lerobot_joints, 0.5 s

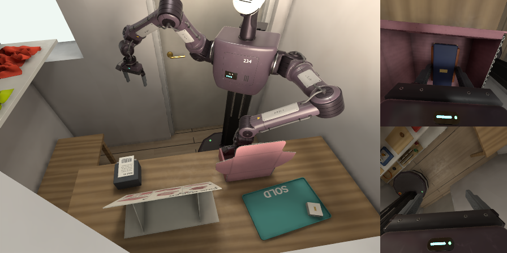R joints 143 7 101 114 47 39 138, 252 -564 258, 0 0 -100, 0 -100 0, 110. L joints 101 28 -126 109 -58 -1 108, 415 120 33, 0 0 -100, -86 -51 -1, 61. Torso joints 730. Base. Camera 997 133 946, -59 -29 -75, -40 92 -4
{"right_j1.pos": 143.1, "right_j2.pos": 7.5, "right_j3.pos": 101.3, "right_j4.pos": 114.4, "right_j5.pos": 47.1, "right_j6.pos": 39.2, "right_j7.pos": 137.9, "right_grip.pos": 100, "left_j1.pos": 101.1, "left_j2.pos": 27.7, "left_j3.pos": -126.4, "left_j4.pos": 108.6, "left_j5.pos": -57.6, "left_j6.pos": -0.5, "left_j7.pos": 108.5, "left_grip.pos": 56, "t1.pos": 730.2, "forward.pos": 0.0, "left.pos": 0.0, "turn_left.pos": 0.0}

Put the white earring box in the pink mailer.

{"right_j1.pos": 143.1, "right_j2.pos": 7.4, "right_j3.pos": 101.3, "right_j4.pos": 114.5, "right_j5.pos": 47.1, "right_j6.pos": 39.1, "right_j7.pos": 137.8, "right_grip.pos": 100, "left_j1.pos": 113.5, "left_j2.pos": 32.2, "left_j3.pos": -120.6, "left_j4.pos": 118.4, "left_j5.pos": -65.7, "left_j6.pos": 8.3, "left_j7.pos": 115.1, "left_grip.pos": 56, "t1.pos": 730.4, "forward.pos": 0.0, "left.pos": 0.0, "turn_left.pos": 0.0}
